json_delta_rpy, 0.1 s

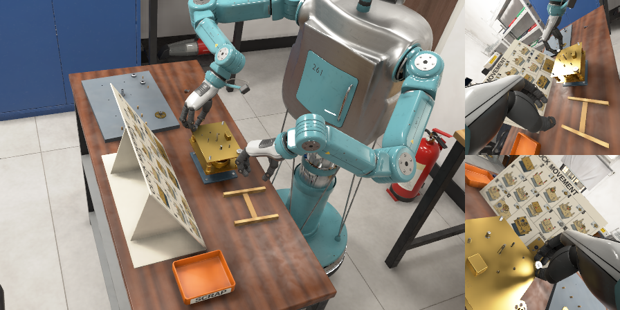R 518 -168 971, 6 0 -100, 99 -10 6, 11, tips 8 34 124, 25 58 125, 6 62 125. L 559 124 1031, -1 0 -100, -42 91 0, 33, tips 16 -23 124, 21 -71 126, 4 -71 126. Base. Camera 1267 646 1892, -55 -48 -68, -73 67 12

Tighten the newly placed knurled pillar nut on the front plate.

{"right": {"position": {"x": -0.4, "y": 0.0, "z": 0.1}, "rotation": {"roll": -0.1, "pitch": 0.2, "yaw": -0.3}, "grip": 0.14, "thumb": {"thumb_x": 0.0, "thumb_y": -1.0, "thumb_z": -0.3}, "index": {"index_x": 0.2, "index_y": 1.2, "index_z": -0.3}}}
